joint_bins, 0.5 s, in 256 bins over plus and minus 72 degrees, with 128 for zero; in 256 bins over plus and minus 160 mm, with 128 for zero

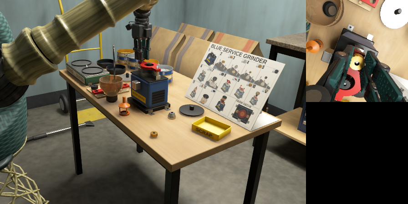R joints 125 24 57 97 -59 -72 -31, 751 -33 225, 0 -1 -100, 100 -2 0, 23. Torso joints 557. Base. Camera -153 -1059 611, 63 66 -41, 73 -68 2

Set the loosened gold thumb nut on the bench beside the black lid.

118 133 142 128 118 119 31 46 128 128 128 128
